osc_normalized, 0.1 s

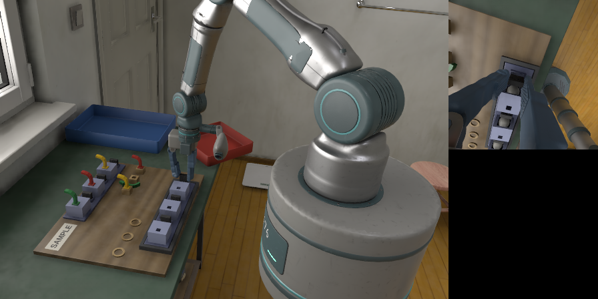R 285 -445 67, 0 1 -100, -93 37 1, 27. Base. Camera 436 630 777, -21 -85 -49, -98 20 7

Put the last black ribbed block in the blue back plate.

[0.000, -0.002, -0.031, 0.000, 0.000, 0.000, 0.62, 0.000, 0.000, 0.000]
